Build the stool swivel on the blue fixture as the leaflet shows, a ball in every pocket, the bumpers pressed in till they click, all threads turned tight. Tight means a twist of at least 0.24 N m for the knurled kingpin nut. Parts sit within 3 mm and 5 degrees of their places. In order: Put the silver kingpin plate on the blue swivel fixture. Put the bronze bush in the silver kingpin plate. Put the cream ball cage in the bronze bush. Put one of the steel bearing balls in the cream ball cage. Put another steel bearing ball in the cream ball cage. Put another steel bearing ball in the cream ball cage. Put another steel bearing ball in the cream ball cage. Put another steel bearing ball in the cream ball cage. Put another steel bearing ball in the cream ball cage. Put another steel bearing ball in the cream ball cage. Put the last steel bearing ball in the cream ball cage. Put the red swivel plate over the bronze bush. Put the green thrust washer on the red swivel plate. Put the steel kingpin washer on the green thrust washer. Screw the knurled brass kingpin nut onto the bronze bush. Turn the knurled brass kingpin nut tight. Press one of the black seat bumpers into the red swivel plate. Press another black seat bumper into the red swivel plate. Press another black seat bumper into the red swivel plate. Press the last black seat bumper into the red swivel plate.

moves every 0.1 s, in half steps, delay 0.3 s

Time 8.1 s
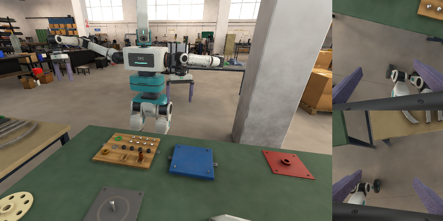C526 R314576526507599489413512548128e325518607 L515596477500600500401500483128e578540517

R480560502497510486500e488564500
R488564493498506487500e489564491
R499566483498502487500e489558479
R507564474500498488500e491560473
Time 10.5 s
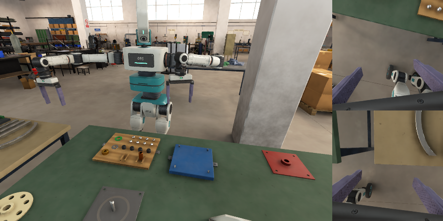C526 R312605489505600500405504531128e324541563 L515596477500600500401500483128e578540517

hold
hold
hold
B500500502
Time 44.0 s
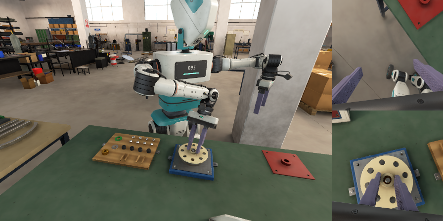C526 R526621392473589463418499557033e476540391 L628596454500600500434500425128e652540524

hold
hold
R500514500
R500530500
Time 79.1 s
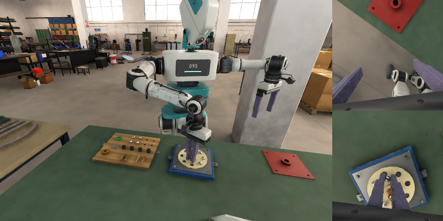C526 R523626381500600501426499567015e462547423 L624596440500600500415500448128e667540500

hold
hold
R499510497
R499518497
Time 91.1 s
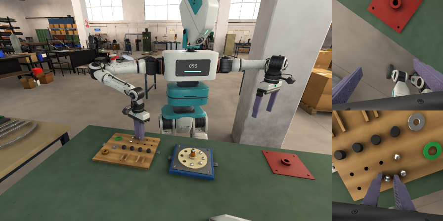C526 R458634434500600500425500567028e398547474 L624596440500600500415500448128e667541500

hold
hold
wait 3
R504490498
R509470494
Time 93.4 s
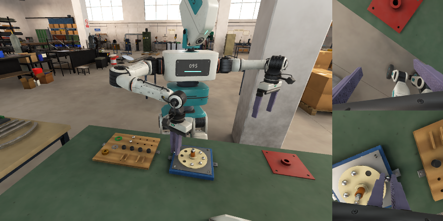C526 R508625393500600501426499567015e443544428 L624596440500600500415500448128e667541500

R500502496
R498500499
hold
hold
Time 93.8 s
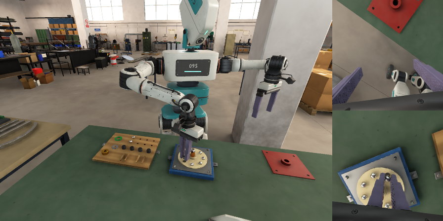C526 R516626386500600501426499567015e453546425 L624596440500600500415500448128e667541500

R500510500
R500518500
R501522498
R501516498
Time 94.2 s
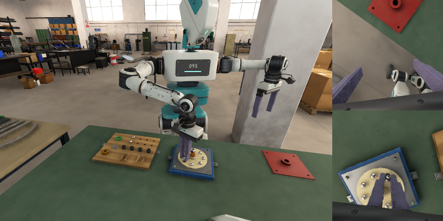C526 R516626386500600500425500567015e452546425 L624596440500600500415500448128e667541500

R500510500
hold
hold
hold
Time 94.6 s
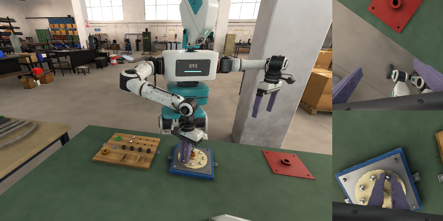C526 R516630386500600500425500567015e453548425 L624596440500600500415500448128e667541500

R500500500500500500513
hold
hold
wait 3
R496490502
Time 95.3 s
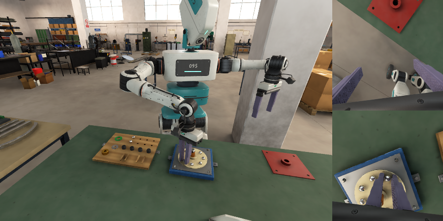C526 R516630386500600500425500567028e453548425 L624596440500600500415500448128e667541500

R489472507
R468466518
R439480535
R417494548e412486533
R409502555e406490544
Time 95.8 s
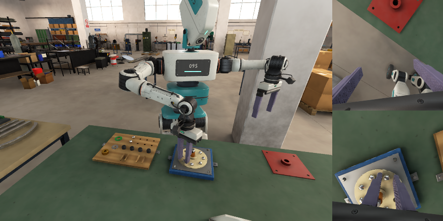C526 R515627387500600500425500567028e451547425 L624596440500600500415500448128e667541500

R406502558e408496552
R405502557e410496560 Le498500499
R405502557e415494568
R405502557
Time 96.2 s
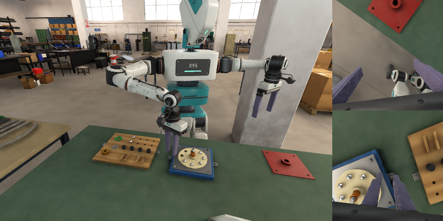C526 R498625396500600499425501567028e434544432 L624596440500600500415500448128e667540500

R405502557
R405502557
R405502557
R406502555
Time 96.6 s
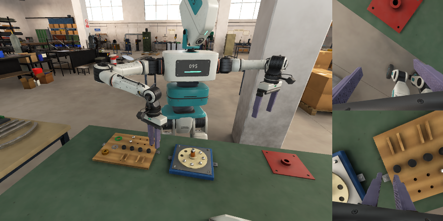C526 R478625408501600499426501567028e414543447 L624596440500600500415500448128e667540500

R415502551
R427500543
R450500528
R478502513
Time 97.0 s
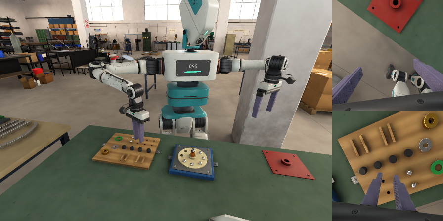C526 R457626420500600499425501567028e400545468 L624596440500600500415500448128e667540500

hold
R500500500
hold
R501510498
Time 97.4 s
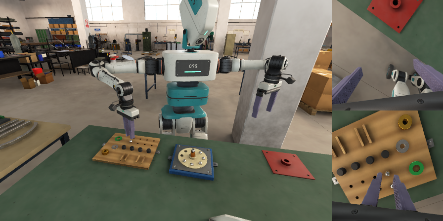C526 R446626427500600500425501567028e396545481 L624596440500600500415500448128e667540500

R500530496
R500540496
R499538497
R500526500
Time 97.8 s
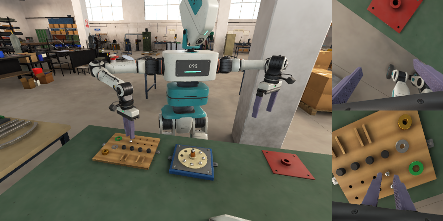C526 R446626427500600500425500567028e396546481 L624596440500600500415500448128e667540500

hold
hold
hold
R500500500500500500485
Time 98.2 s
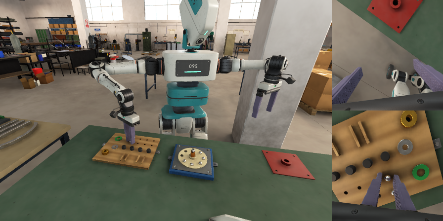C526 R446634426500600500425500567028e396547479 L624596440500600500415500448128e667540500

hold
hold
hold
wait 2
R504488498
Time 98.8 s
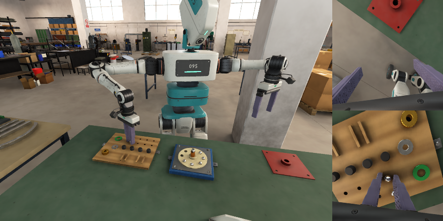C526 R446634426500600500425500567015e396547479 L624596440500600500415500448128e667540500

R509468496
R532464489
R565476481e520490435
R590488471e536490410
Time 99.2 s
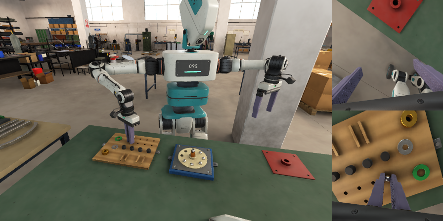C526 R446633426500600500425500567015e396546479 L624596440500600500415500448128e667540500

R600494467e548494401
R603496469e559496402
R603494469e565494408
R604494467e571496414
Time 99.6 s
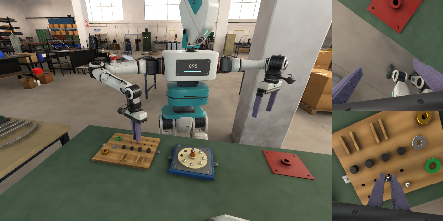C526 R459628422500600500425500567015e401545467 L624596440500600500415500448128e667540500

R604494467e578498421
R604496467
R604494467
R603494469
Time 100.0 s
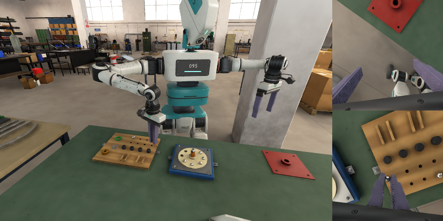C526 R481627415499600500426499567015e415544446 L624596440500600500415500448128e667540500

R601496468
R588498471e580500464
R566504479e561498476
R538506488
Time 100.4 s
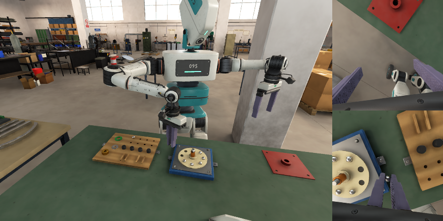C526 R504626408499600501425499567015e435544432 L624596440500600500415500448128e667540500

R515504495
hold
hold
hold
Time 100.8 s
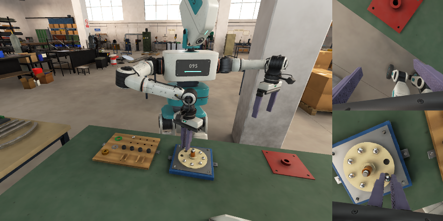C526 R519626404499600501425499567015e449545426 L624596440500600500415500448128e667540500

hold
R498508499
R498518499
R498520499
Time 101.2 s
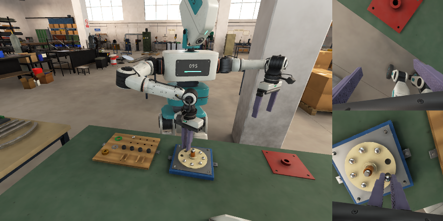C526 R519626404500600500425500567015e449545426 L624596440500600500415500448128e667540500

R500516500
hold
hold
R500500500
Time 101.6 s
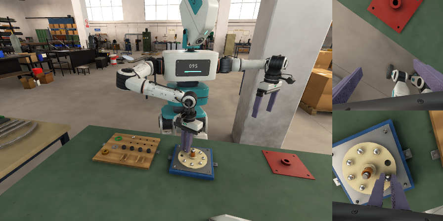C526 R519630403500600500425500567015e449547426 L624596440500600500415500448128e667540500

hold
R500500500500500500513
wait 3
R499498502
R493482503
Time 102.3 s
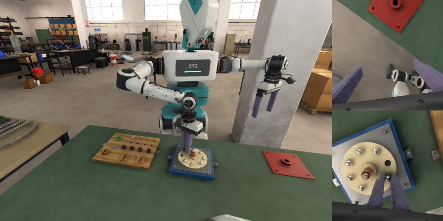C526 R519630403500600500425500567028e449547426 L624596440500600500415500448128e667540500

R481466507
R454472521
R425490534
R409498543
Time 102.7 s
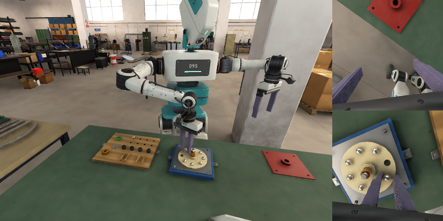C526 R519629404500600500425500567028e448546426 L624596440500600500415500448128e667540500

R405500545e411492551
R403502544e413492559
R403502544e415496568
R402502546e419502575
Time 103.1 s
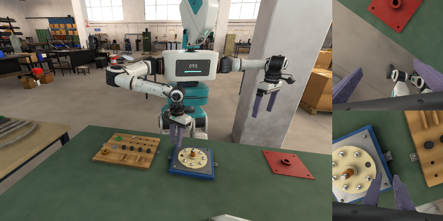C526 R504625410500600500425500567028e433544432 L624596440500600500415500448128e667540500

R402500546e423502584
R402502546e429502595
R403502544e436504602
R403502544e444506609
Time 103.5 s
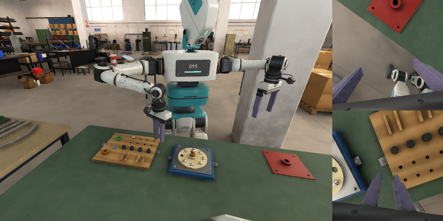C526 R483625420500600499425501567028e414543447 L624596440500600500415500448128e667540500

R406502544
R418502539
R437502530
R465500516
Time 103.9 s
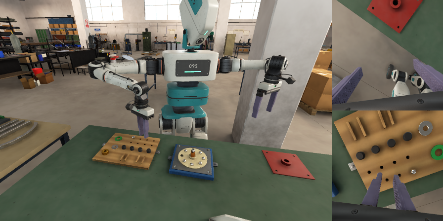C526 R462625430501600500425501567028e399544470 L624596440500600500415500448128e667540500

hold
hold
R500500500
R500504500
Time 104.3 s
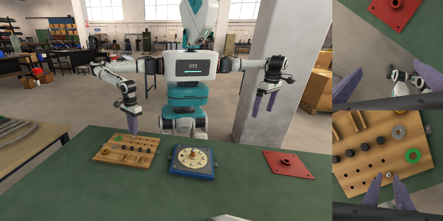C526 R448626436500600500425501567028e394546487 L624596440500600500415500448128e667540500

R501520503
R501538503
R501540503
R500532500
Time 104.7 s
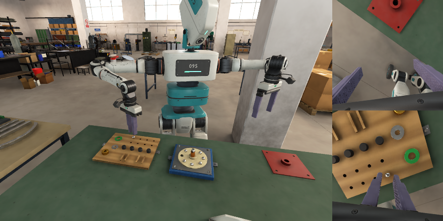C526 R448626436500600500425500567028e394546487 L624596440500600500415500448128e667540500

R500518500
hold
hold
hold
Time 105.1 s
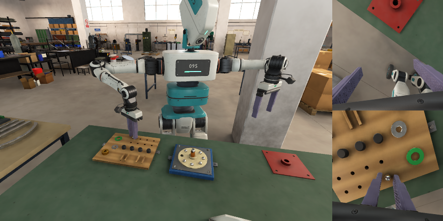C526 R448634437500600500425500567028e395546485 L624596440500600500415500448128e667540500

R500500500500500500485
hold
hold
hold
hold
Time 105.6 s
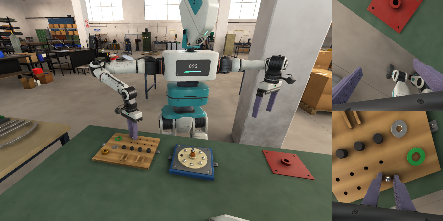C526 R448634437500600500425500567022e395546485 L624596440500600500415500448128e667540500

hold
R505492496
R515478490
R538474476
R564480459
R582488446e539492390
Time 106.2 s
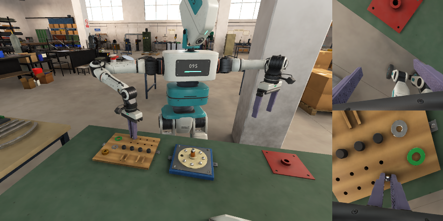C526 R449634436500600500425500567015e395546485 L624596440500600500415500448128e667540500

R591490443e551490386
R591490443e560490394
R591490443e565496404
R591490443e571494414
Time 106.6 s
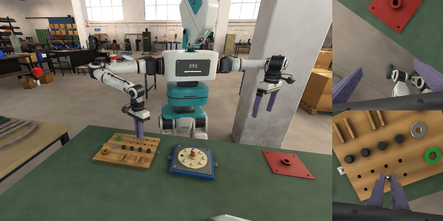C526 R464629427500600500425499567015e403545462 L624596440500600500415500448128e667540500

R591492443
R591490443
R591492443
R591494443
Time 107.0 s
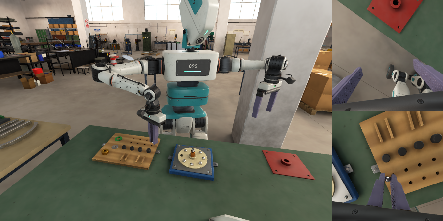C526 R484627415499600501425499567015e419543442 L624596440500600500415500448128e667540500

R590494444
R576498452e575496466
R554504465e554500477
R530506478e531504488
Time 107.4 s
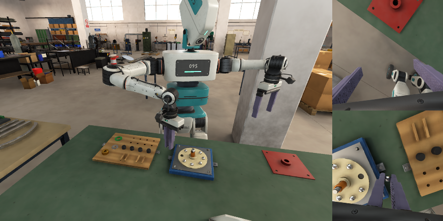C526 R501626404499600501426499567015e434544432 L624596440500600500415500448128e667540500

R512504491
hold
R498500499498500499500
hold
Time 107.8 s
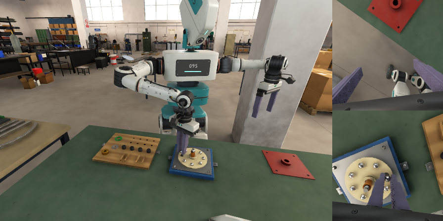C526 R514626396499600501425499567015e447544426 L624596440500600500415500448128e667540500

R500506500
R499514502
R499518502
R500518500
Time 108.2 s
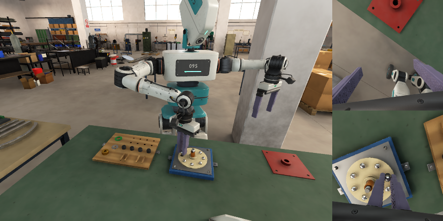C526 R514626396500600500425500567015e447544426 L624596440500600500415500448128e667540500

R500512500
hold
R500500500
hold
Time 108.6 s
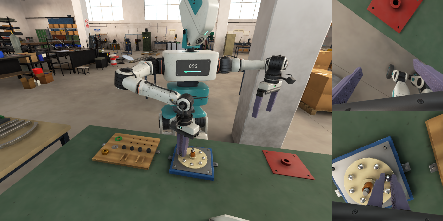C526 R514630396500600500425500567015e447546426 L624596440500600500415500448128e667540500

hold
R500500500500500500513 L506514475500502500460
R500496500 L514530450500502500460
R492480502 L518542431500502500460
R478464510 L520548421500502500460
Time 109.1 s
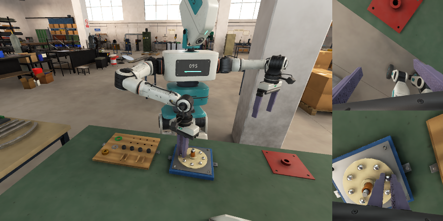C526 R514630396500600500425500567015e447547426 L624596439500600500415500448128e667540500

R446468523 L520550416498504499460
R416482538 L521550415498504499468
R402488546e406486551 L521550415
R399490547e408488559 L521550415497502501500
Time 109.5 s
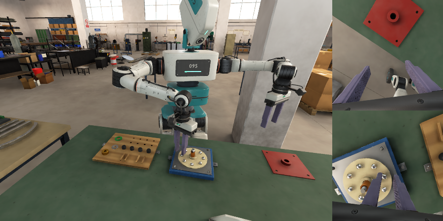C526 R510625397500600500425500567028e444545427 L628606424500600501414500449077e665542491

R399490547e413492567 L523550416
R397490547e413496578 L522550417498502499500
R396490549e420498585 L517542429497504498500
R397490547 L514530446
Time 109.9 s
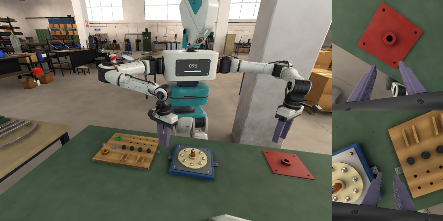C526 R486622408500600499425501567028e420542442 L634618403499600501413500451056e657546474

R398490548 L510516468
R397490547
R397490547
R398490546
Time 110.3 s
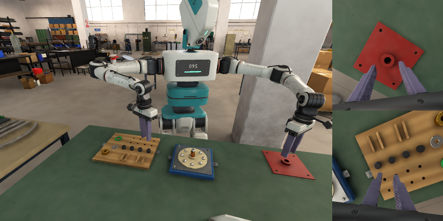C526 R467620417501600499425501567028e407542457 L637625392500600501412500453056e651549466

R398490546 L500500500500500500500
R400490545
R412492540
R431494533
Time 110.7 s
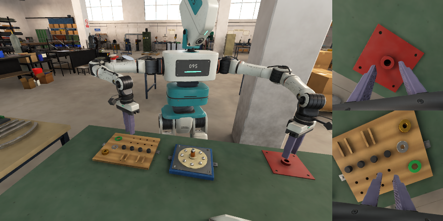C526 R444618427501600499425501567028e396544481 L637625391500600500412500453056e651549465

R461496518
hold
hold
hold
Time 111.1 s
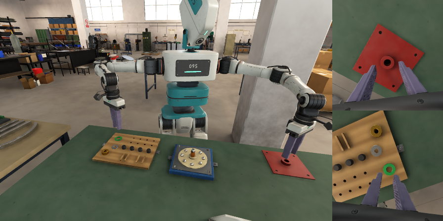C526 R427616435501600500425501567028e393547501 L637625391500600500412500453056e651549465

L501526498
L501550498
L500554500
L500542500
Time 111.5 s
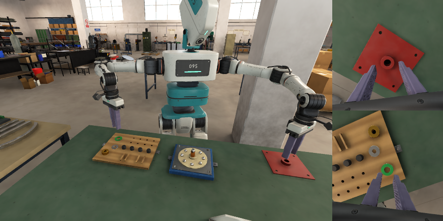C526 R427616435500600500425500567028e393547502 L637626391500600500412500453056e651549465

L500524500
hold
hold
hold
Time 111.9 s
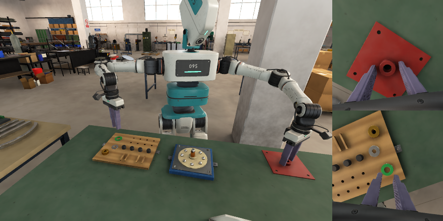C526 R427616435500600500425500567028e393547502 L637636391500600500412500453056e649553464

L502500501500500500460
L500500500500500500460
L500500500500500500460
hold
L500500500500500500461
hold
L493492500
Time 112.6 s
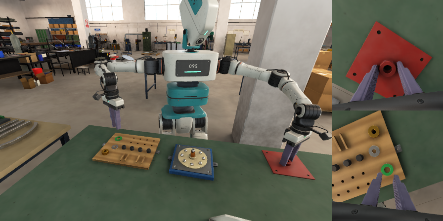C526 R427616435500600500425500567028e393547502 L637636391500600500412500453039e649554464

L483476501
L458462500
L426458499
L401460501
L396466502
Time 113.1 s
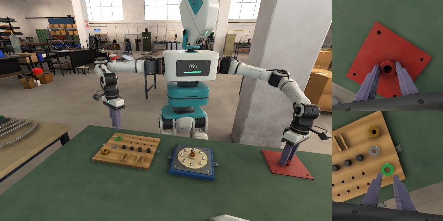C526 R427616435500600500425500567028e393547502 L635635392500600500412500453040e649553464

L395468500e473482472
L396470502
L396470502
L396470502
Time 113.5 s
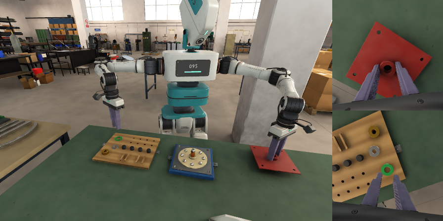C526 R427616435500600500425500567028e393547502 L614628392500600500412500452040e644550458

L396470502
L396470502
L396470502
L396472502
